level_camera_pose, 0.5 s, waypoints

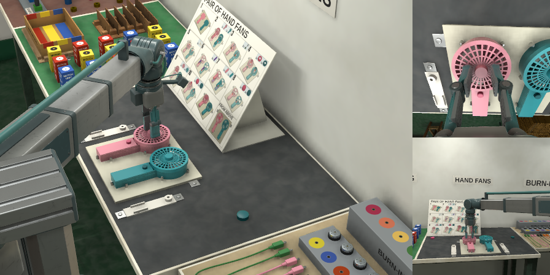R -154 1026 1500, 0 100 0, 48 0 -88, 30. Camera 1084, -1 58 82, 100 1 0
R461756625500600500548500412030

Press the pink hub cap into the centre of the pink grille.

R461751638500600500549500413038
